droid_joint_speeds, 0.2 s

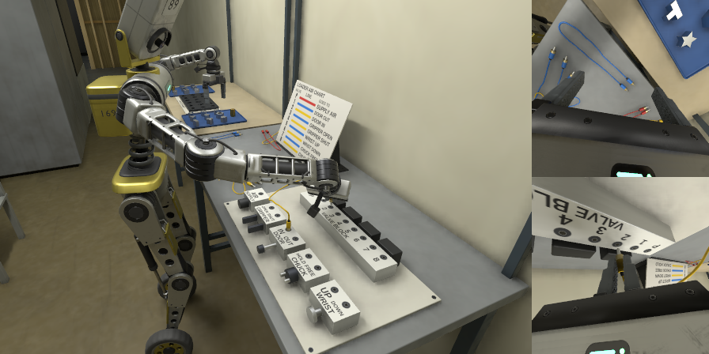R joints 71 53 -77 52 123 -64 -74, 592 -349 969, 34 59 -73, -86 50 0, 11. L joints 108 106 -95 125 93 -103 -21, 260 440 1067, 0 0 -100, 64 77 0, 110. Torso joints 476. Base. Camera 282 -1122 1491, 12 86 -49, 99 -14 0

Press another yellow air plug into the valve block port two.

[-0.12, -0.06, 0.04, -0.10, 0.02, 0.05, -0.11, 1.00, 0.00, 0.00, 0.00, 0.00, 0.00, 0.00, 0.00, 0.00, 0.000, 0.000, 0.000, 0.00]
